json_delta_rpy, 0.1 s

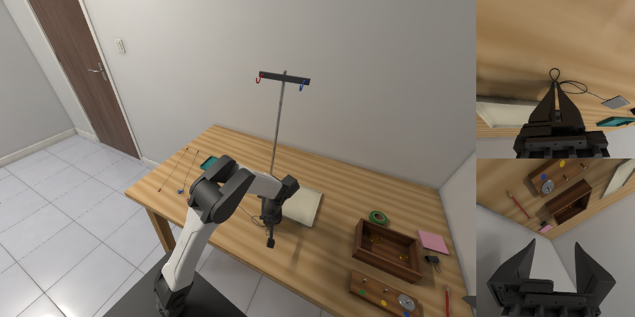R 421 -288 999, 74 24 -63, 17 83 53, 75. L 462 224 814, 26 20 -94, -52 85 4, 5. Camera 23 51 1518, 63 46 -62, 59 -81 0

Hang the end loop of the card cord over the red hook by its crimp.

{"left": {"position": {"x": 0.0, "y": -0.1, "z": 0.0}, "rotation": {"roll": 0.1, "pitch": -0.1, "yaw": 1.1}, "grip": 0.00}}
